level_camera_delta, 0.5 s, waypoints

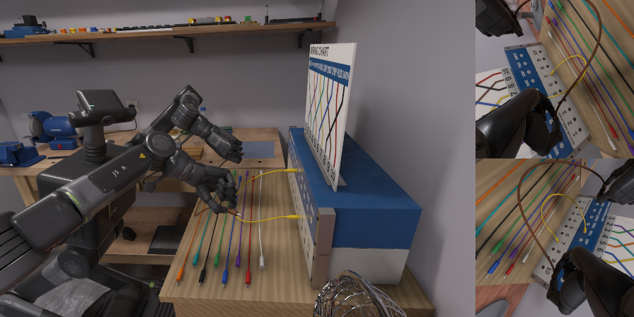R -31 356 488, 58 57 -58, 52 28 80, 1, tips 18 35 106, 18 57 108, 7 45 63, -10 43 55, -22 42 50. L -10 341 786, 62 56 55, -49 -27 83, 1, tips 18 -35 107, 18 -56 109, 6 -46 63, -10 -43 55, -22 -42 51. Base. Camera 513, -2 41 91, 100 4 0

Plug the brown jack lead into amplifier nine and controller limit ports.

R555512517498456501499t502515491i504485491m500500500r500500500l500500500 L540493436502532501499t502482489i504517489m500500500r500501500l500500500 B500500500
